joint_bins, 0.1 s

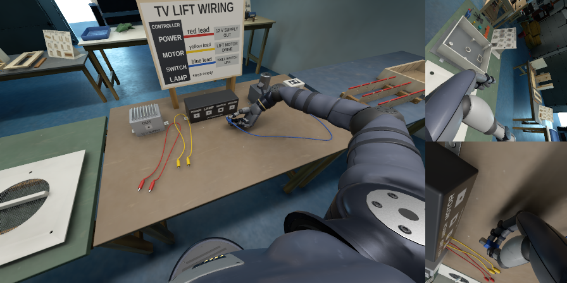R joints 72 65 -84 76 133 -66 94, 572 -298 55, 17 98 -10, 1 -11 -99, 6, tips 16 36 124, 25 57 125, 7 57 125, -10 43 56, -22 42 51. L joints 30 105 3 133 -127 90 0, 452 470 416, 99 10 -11, 13 -91 40, 96, tips 15 12 123, 21 -106 124, 4 -106 125, -13 -107 122, -28 -104 102. Torso joints 633. Base. Head -22 49. Camera 122 -29 500, 60 -24 -76, -37 -93 0

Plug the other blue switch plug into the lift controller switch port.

128 126 128 126 128 129 129 0 128 128 128 128 128 128 128 128 128 128 128 128 128 128 128 128 128 128 128 128 128 128 255 128 128 128 128 128 128 128 128 128 128 128 128 128 128 128 128 128 128 128 128 128
